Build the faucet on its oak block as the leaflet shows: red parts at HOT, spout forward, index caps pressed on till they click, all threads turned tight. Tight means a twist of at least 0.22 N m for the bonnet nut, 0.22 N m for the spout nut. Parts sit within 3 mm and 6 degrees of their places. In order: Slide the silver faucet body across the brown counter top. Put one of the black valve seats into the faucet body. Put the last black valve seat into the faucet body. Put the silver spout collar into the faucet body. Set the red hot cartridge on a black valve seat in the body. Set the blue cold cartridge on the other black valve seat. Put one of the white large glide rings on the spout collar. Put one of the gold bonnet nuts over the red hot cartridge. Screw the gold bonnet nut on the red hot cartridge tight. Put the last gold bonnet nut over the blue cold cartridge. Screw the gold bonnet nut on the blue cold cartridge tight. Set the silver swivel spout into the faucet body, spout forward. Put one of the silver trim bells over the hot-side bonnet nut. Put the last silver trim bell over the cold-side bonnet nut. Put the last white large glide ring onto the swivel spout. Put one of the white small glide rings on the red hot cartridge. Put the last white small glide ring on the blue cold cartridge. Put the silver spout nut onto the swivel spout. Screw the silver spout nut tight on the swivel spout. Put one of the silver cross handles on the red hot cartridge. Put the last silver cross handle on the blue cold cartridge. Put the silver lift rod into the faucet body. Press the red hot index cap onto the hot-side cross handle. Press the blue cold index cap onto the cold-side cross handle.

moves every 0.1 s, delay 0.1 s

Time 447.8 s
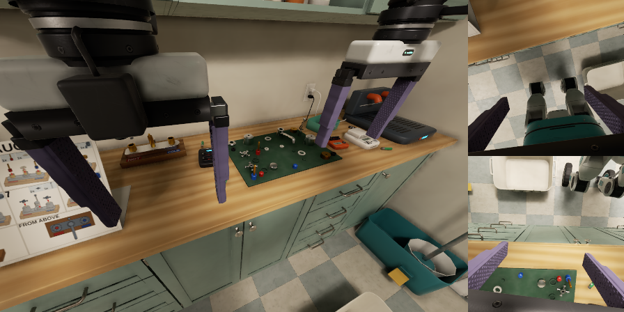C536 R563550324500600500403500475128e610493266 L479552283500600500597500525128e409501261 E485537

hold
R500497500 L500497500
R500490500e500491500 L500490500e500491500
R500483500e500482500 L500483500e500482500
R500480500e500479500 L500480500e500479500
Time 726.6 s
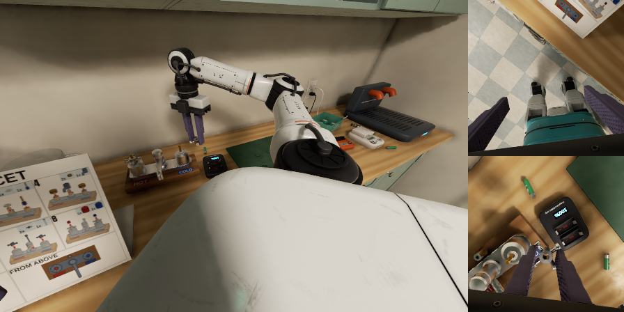C539 R462591375501600499591499458033e533543361 L443550240500600500532500595128e423499169 E429539

R468502501e471496499
R482508501
R493507501
hold
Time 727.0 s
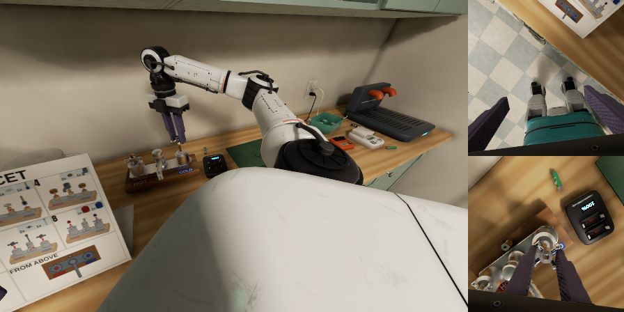C539 R447591375500600499592500460033e518542361 L443550240500600500532500595128e423500169 E429539

hold
hold
R501505500500499500500
R501510500
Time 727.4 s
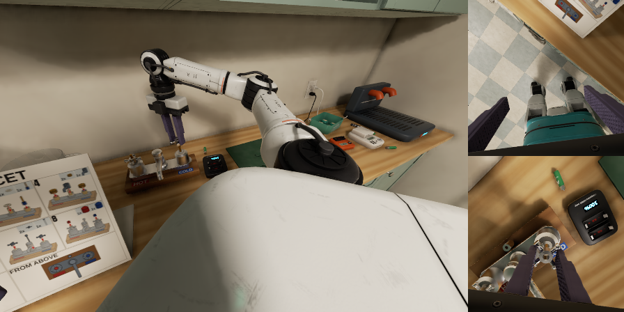C539 R446592375500600500592500460033e518542361 L443550240500600500532500595128e423500169 E429539

hold
R501502500
hold
R500500500
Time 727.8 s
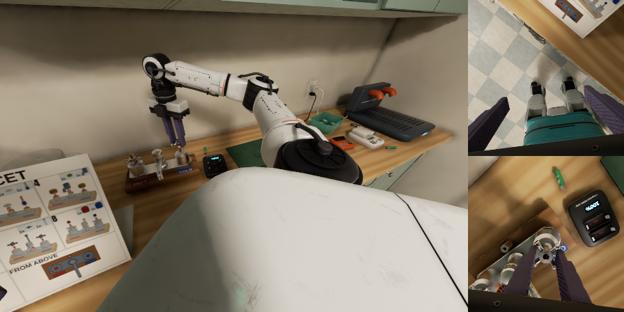C539 R447595375500600500592500461033e519543361 L443550240500600500532500595128e423500169 E429539

R500502500
R500509500
R500516500
R500515500
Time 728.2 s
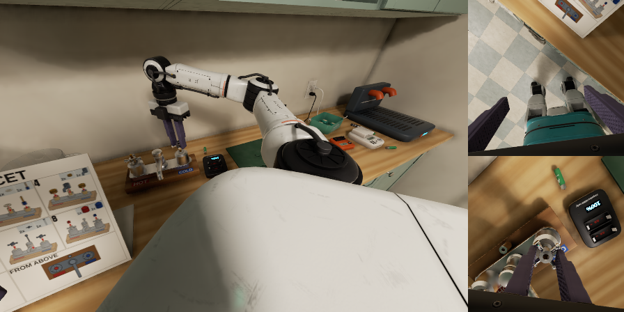C539 R447597375500600500592500461033e519543361 L443550240500600500532500595128e423500169 E429539

R500511500
R500506500
hold
hold
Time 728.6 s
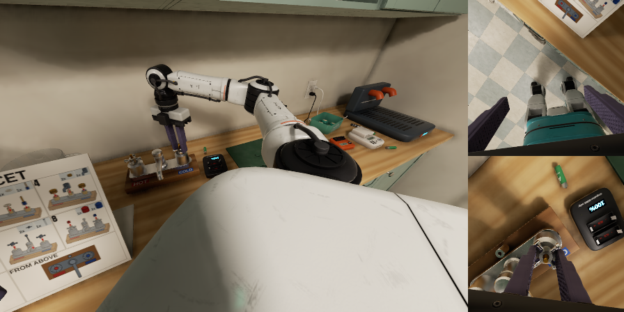C539 R447602375500600500592500461033e520545361 L443550240500600500532500595128e423500169 E429539

hold
R500500500500500500510
hold
hold
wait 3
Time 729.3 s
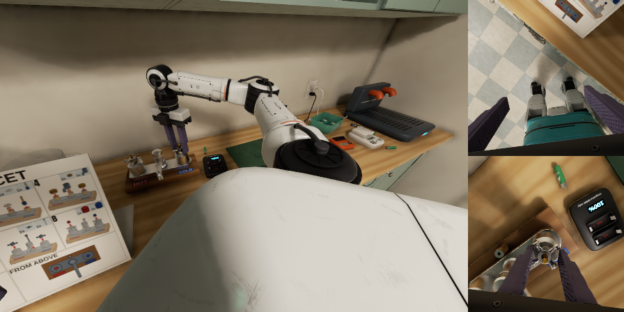C539 R447602375500600500592500461042e520545361 L443550240500600500532500595128e423500169 E429539

R499493500
R499482500
R502471501
R507464503
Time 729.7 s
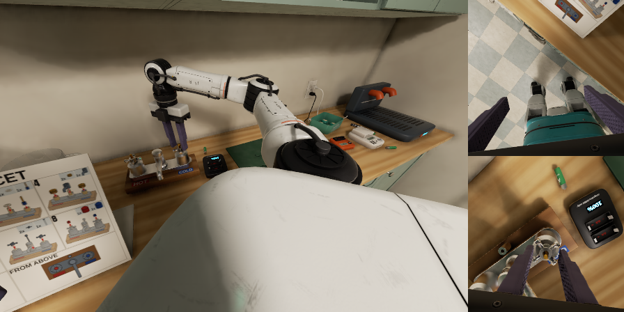C539 R447594375500600500592500461043e519543361 L443550240500600500532500595128e423500169 E429539

R517465508502500499500
R531472513503500498500
R542482518504500498491
R550491521504500498500
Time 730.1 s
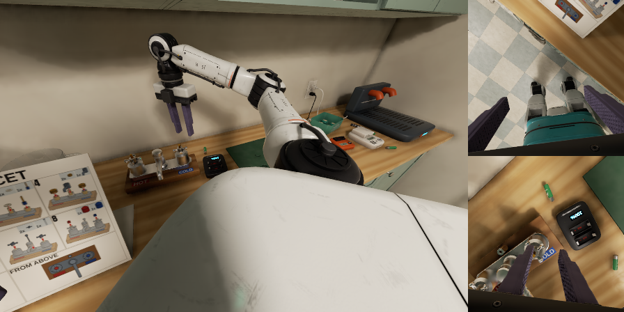C539 R457583379501600503592500461043e523541361 L443550240500600500532500595128e423500169 E429539

R554498523505499498500
R554502523505499497500
R554504523505500497500
R554504523505500497500
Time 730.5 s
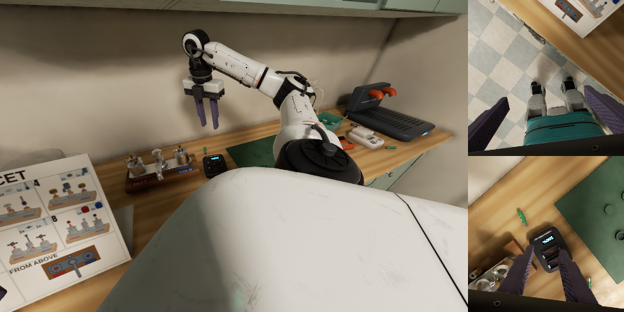C539 R480582389504599511593501462043e541542359 L443550240500600500532500595128e423500169 E429539

R554504523505500497500
R554504523505500498500e535507486 Le500500501
R553504523505500498500
R553505523505500498500e533501482
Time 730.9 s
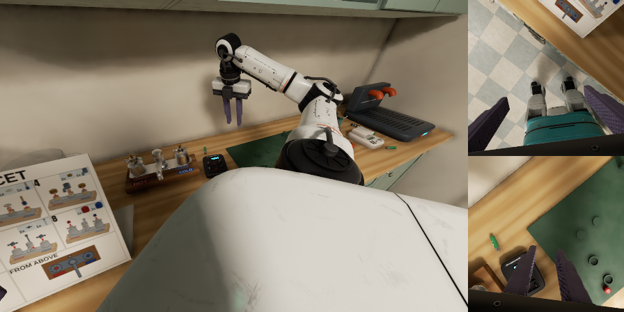C539 R504584400507598518593501462034e558545354 L443550240500600500532500595128e423500169 E429539

R554504523505500497500e533491479 Le500498500
R554503523505499497500
R554503523506499497500
R554503524506500498500
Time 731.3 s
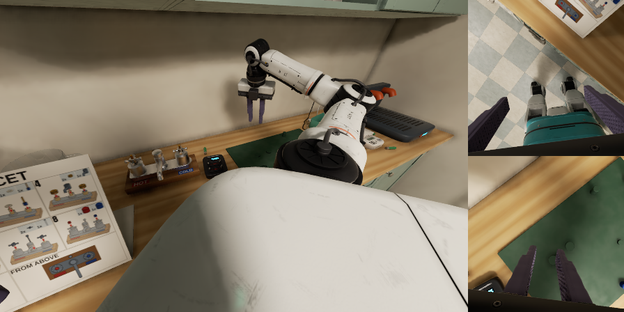C539 R528586410510596525593500463034e572544345 L443551240500600500532500595128e423500169 E429539

R554503524505500498500
R554504523505500498500
R554504522506500498500e514504486
R554503523506500497500e511505488
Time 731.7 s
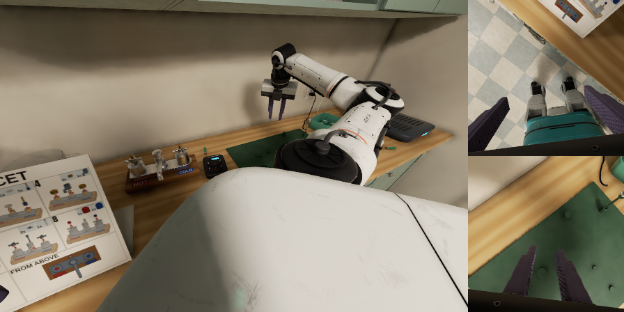C539 R552588420513594533593500463034e581543337 L443551240500600500532500595128e423500169 E429539

R553503523506500497500e508504492
R553503523506500498500
R553504523505500498500
R554503523505500498500
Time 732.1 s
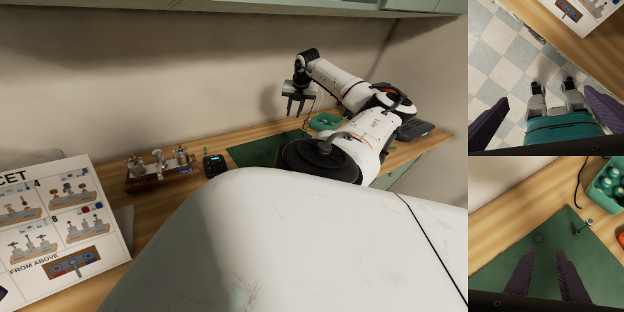C539 R576589430516590540593500464034e585545333 L443551240500600500532500595128e423500169 E429539

R551503523506500497500
R547505521506500497500
R536508517504500498500e494507505
R522511511503500499500
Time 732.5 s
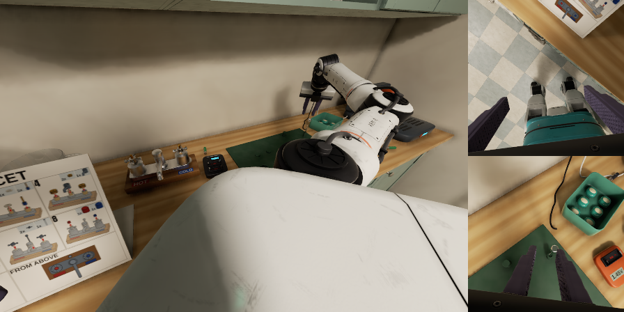C539 R598591439518587546593499464034e584545334 L443551240500600500532500595128e423500169 E429539

R509510506
R502505502
hold
hold
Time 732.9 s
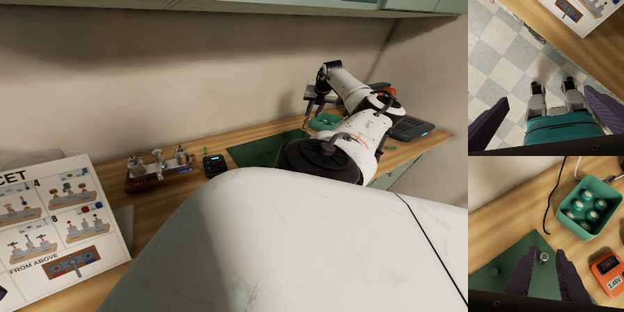C539 R602594441519586548593500464034e583547335 L443550240500600500532500595128e423500169 E429539

R500500500
R500504501499500501500
R501510504496500502500
R501514504496500502500
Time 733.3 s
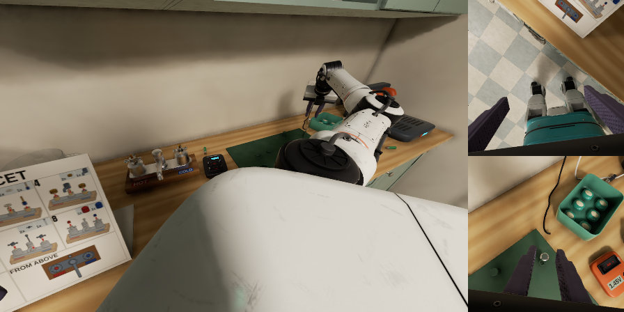C539 R603596442518587546593500464034e580547338 L443550240500600500532500595128e423500169 E429539

R499514502
R500510500
hold
hold
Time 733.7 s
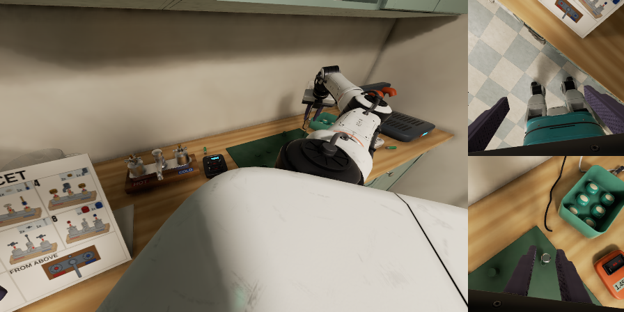C539 R602601443517588544593500464034e579548339 L443550240500600500532500595128e423500169 E429539

hold
R500500500500500500466
hold
hold
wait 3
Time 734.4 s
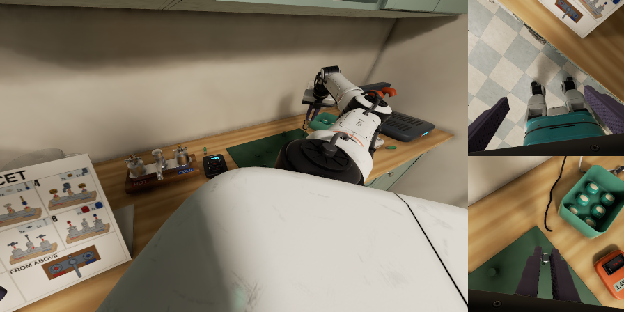C539 R602600443517588544593500464015e579548339 L443550240500600500532500595128e423500169 E429539

hold
hold
R500492500
R500484501
R500480501
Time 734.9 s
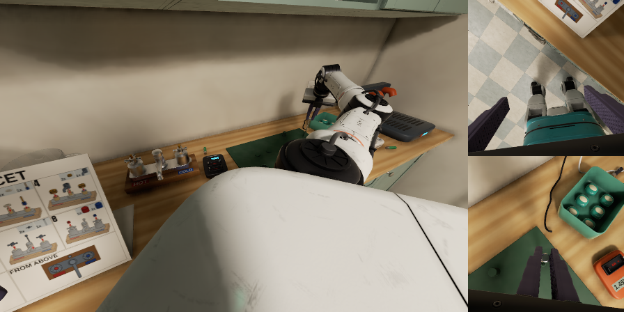C539 R602598443517588544593500464014e579547339 L443550240500600500532500595128e423500169 E429539

R498481500
R487486499
R474490496
R459492494e507502493
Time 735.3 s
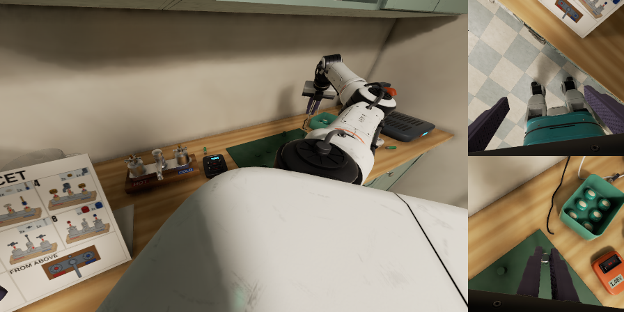C539 R598591442517588544593500464014e579544339 L443550240500600500532500595128e423500169 E429539

R449492491500501500500e505502495
R443491490e501499499
R442491489e497497503
R442492489500500500500e494497506
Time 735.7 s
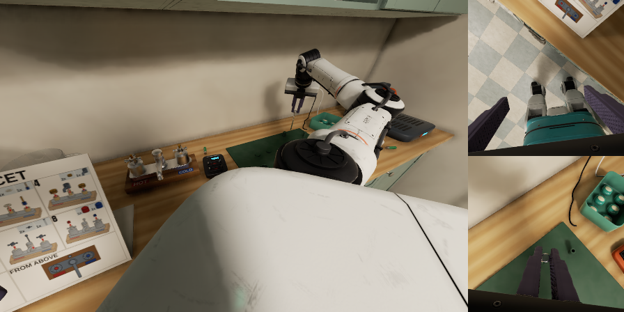C539 R576587438518587545593500463014e581544337 L443550240500600500532500595128e423499169 E429539

R441492488e491498509
R441492488
R442492488
R442493487500500500500
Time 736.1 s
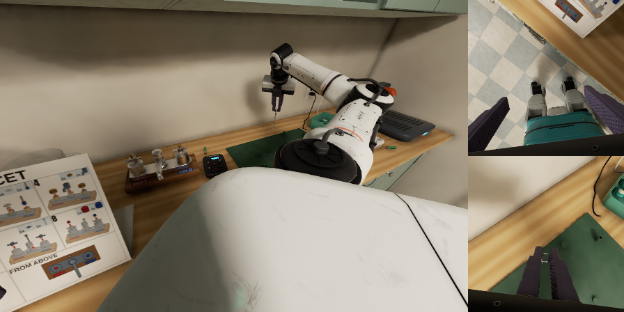C539 R550583433518587545593500463014e578542340 L443550240500600500532500595128e423499169 E429539

R442494486
R442494485e476503518
R443494484
R443494483500500500500
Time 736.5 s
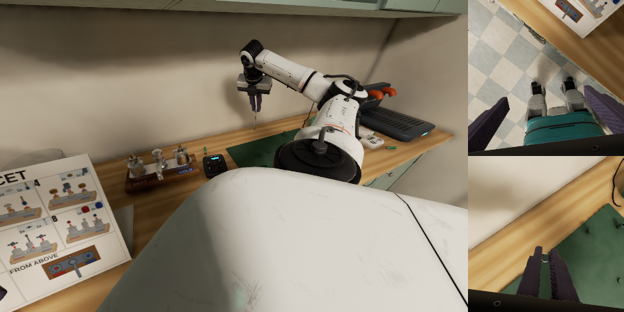C539 R521580426518587546593500463014e565542350 L443551240500600500532500595128e423500169 E429539

R443495483501501500500
R443496482
R444497480
R445497479
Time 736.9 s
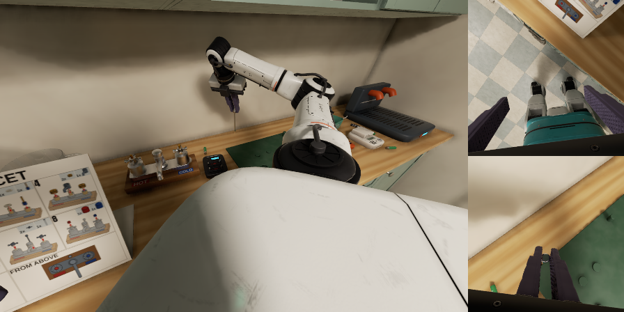C539 R496578418519587546592500462014e549543357 L443551240500600500532500595128e423500169 E429539

R445498478
R445499476501500500500
R446500474
R447501472e454497502 Le500501500
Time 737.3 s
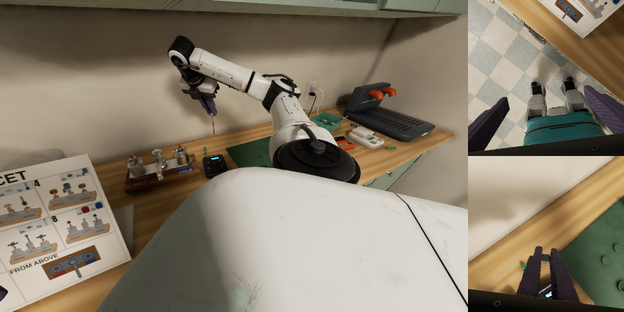C539 R475578408519586547592500462014e534544361 L443551240500600500532500595128e423500169 E429539

R448502471500500500500e456490498
R449502470501500500500e455489496
R449503470e453488492
R449503470e454490489
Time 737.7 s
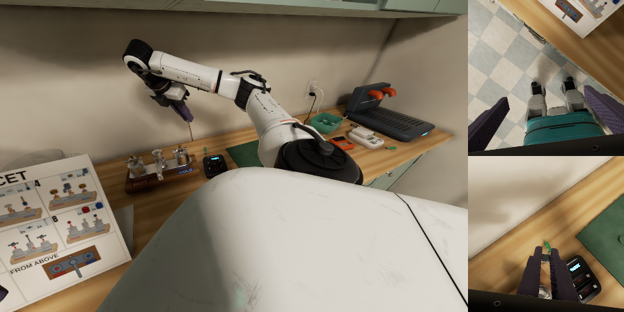C539 R452579395520586547592500461014e513542360 L443551240500600500532500595128e423500169 E429539

R449502471e452488485
R451504471500500500500e455482481
R457505475501500500500e460481479
R470508483e476488485
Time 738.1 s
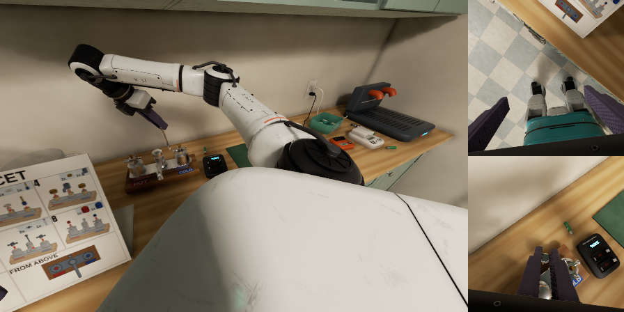C539 R428580382521585548592499461014e488533351 L443550240500600500532500595128e423500169 E429539

R484512491e488494492
R494509497
R498503499500500501500
R500500499
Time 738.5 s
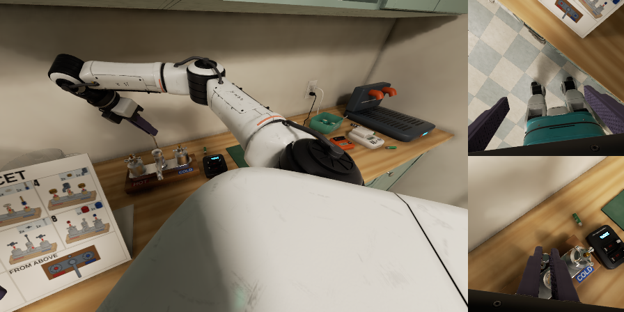C539 R424584379520585548592500461014e485531349 L443550240500600500532500595128e423500169 E429539

hold
hold
hold
R500505500
R500510499
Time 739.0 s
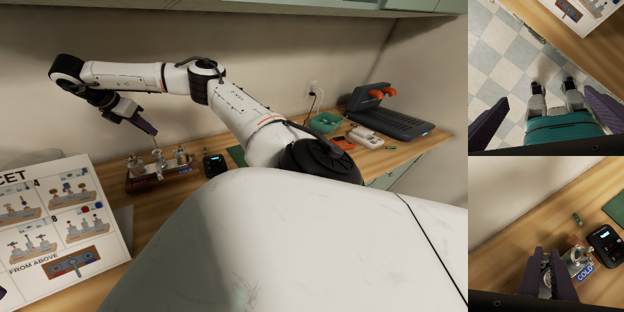C539 R424584379520585548592501461014e485532349 L443550240500600500532500595128e423500169 E429539

hold
R500503500499500500500
hold
hold
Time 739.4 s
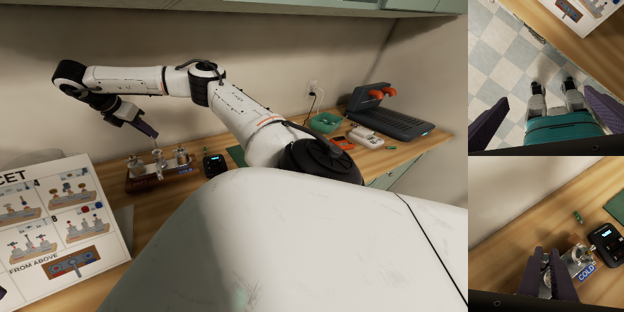C539 R424586379520586548592500461014e485533349 L443550240500600500532500595128e423500169 E429539

R500509500
R500518500
R500518500
R500513500
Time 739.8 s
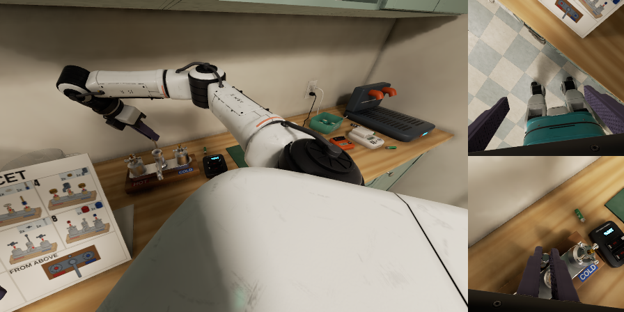C539 R424590379520586548592500461014e485534349 L443550240500600500532500595128e423500169 E429539

R500507500
hold
hold
hold
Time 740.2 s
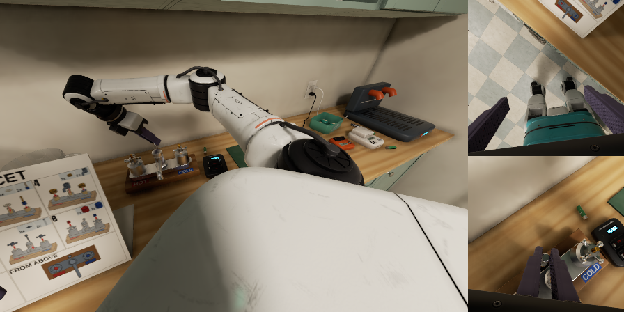C539 R424594379520586548592500461014e485536350 L443550240500600500532500595128e423500169 E429539

R500500500500500500511
hold
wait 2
R500493500
R501482500
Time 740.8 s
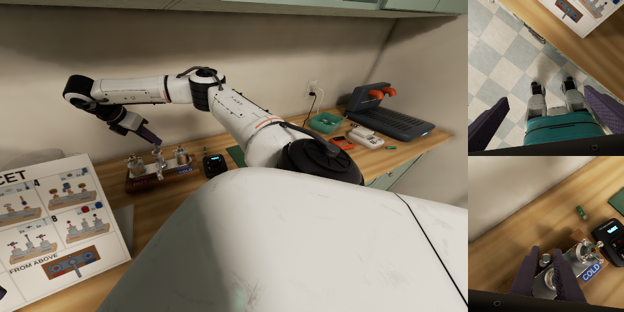C539 R424594379520586548592500461025e485536350 L443550240500600500532500595128e423500169 E429539

R508476499497495497500
R520476498493486494500
R530483497489479492508
R536493497487476491500
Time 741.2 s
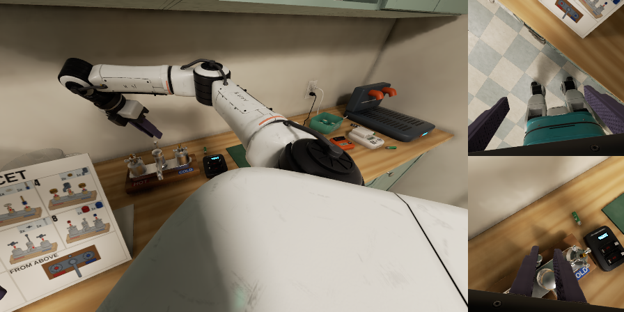C539 R430584378518588544596492475025e494532354 L443550240500600500532500595128e423500169 E429539

R537501496487475490500
R537505496487474491500
R537505495487473492500
R538505495488473493500
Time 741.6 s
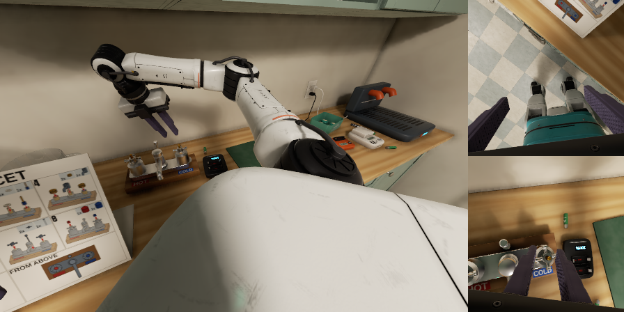C539 R446584377515593534596479517033e512534359 L443550240500600500532500595128e423500169 E429539

R537506496488473494500
R536506495488473494500
R536506494488473495500
R536507493488472496500
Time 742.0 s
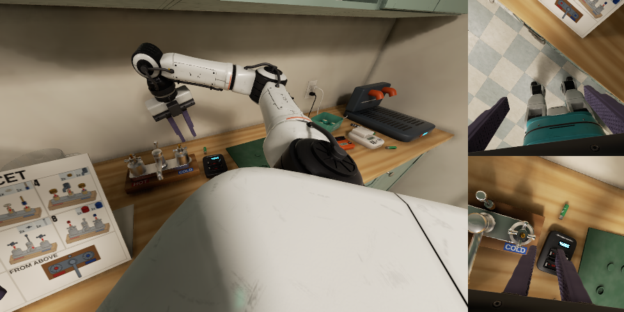C539 R460587375512596524581477553033e525537361 L443550240500600500532500595128e423500169 E429539

R536509493489472497500
R536509493489472498500
R535509492489471499500
R534510491490471500500
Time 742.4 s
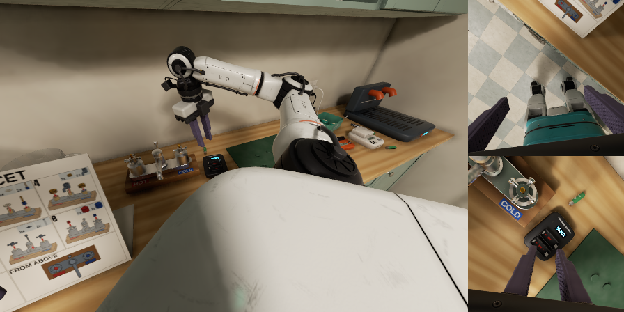C539 R478591371507599510545488588033e547544358 L443550240500600500532500595128e423500169 E429539

R534511490490472501500e534514486
R534511490490471501500e534515485
R534512490491471502500
R534513489491471503500e535505480
